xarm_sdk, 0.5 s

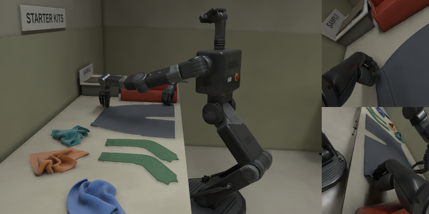R 392 -74 14, -1 7 -100, -17 98 7, 3, tips 16 40 122, 21 58 125, 4 59 124, -12 56 122, -27 58 109. L 678 257 19, -2 2 -100, -75 66 3, 17, tips 15 -32 124, 21 -64 126, 4 -64 126, -12 -59 122, -28 -62 109. Base. Camera -725 1603 602, 55 -78 -29, -81 -59 4
right.set_servo_cartesian([392.3, -74.4, 14.5, 175.9, 0.0, -170.2])
right.set_gripper_position(25)
right.move_thumb(15.7, 40.3, 122.4)
right.move_index(20.8, 57.7, 124.5)
right.move_middle(3.9, 58.6, 124.3)
right.move_ring(-12.4, 55.7, 121.5)
right.move_little(-27.4, 57.8, 109.1)
left.set_servo_cartesian([678.2, 256.6, 18.6, 178.3, -0.1, -131.6])
left.set_gripper_position(150)
left.move_thumb(15.4, -31.8, 124.1)
left.move_index(20.9, -63.7, 125.6)
left.move_middle(4.0, -63.8, 125.8)
left.move_ring(-12.4, -59.5, 121.8)
left.move_little(-27.9, -61.6, 109.5)
base.move(0.0, 0.0, 0.0)

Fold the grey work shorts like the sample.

right.set_servo_cartesian([391.9, -74.3, 13.9, 176.0, 0.0, -170.2])
right.set_gripper_position(0)
right.move_thumb(18.7, 66.3, 109.4)
right.move_index(19.7, 41.6, 117.6)
right.move_middle(4.9, 50.6, 121.3)
right.move_ring(-12.5, 52.8, 121.8)
right.move_little(-27.5, 54.9, 109.1)
left.set_servo_cartesian([666.6, 269.5, 28.2, 181.8, 0.0, -135.2])
left.set_gripper_position(358)
left.move_thumb(15.4, -18.8, 125.1)
left.move_index(20.9, -74.7, 125.6)
left.move_middle(4.0, -74.8, 125.8)
left.move_ring(-12.4, -74.2, 121.8)
left.move_little(-27.6, -76.9, 109.0)
base.move(0.1, 0.0, 0.0)
